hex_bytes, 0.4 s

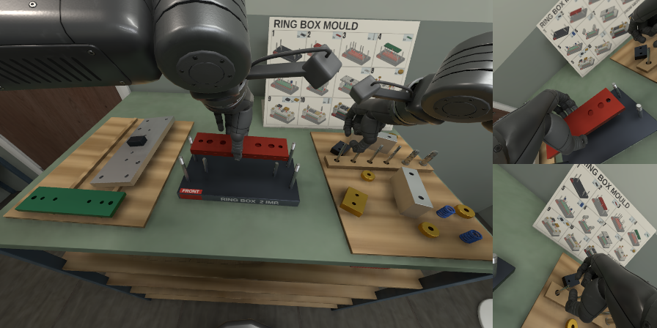R 246 259 321, 0 100 8, 6 -8 99, 10, tips 17 29 106, 18 65 107, 6 43 75, -10 40 66, -21 39 60. L -8 223 269, -1 100 0, -10 0 -99, 48, tips 16 -15 124, 21 -78 125, 4 -78 125, -12 -78 121, -27 -75 110. Base. Head -4 30. Camera 337, 2 73 69, 100 -2 0

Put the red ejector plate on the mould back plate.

7FD801802800800800E578008008008008008008008008008008008008008008008168029467F77F780DA74800800800800800800800800800800800800800800800800800800800800
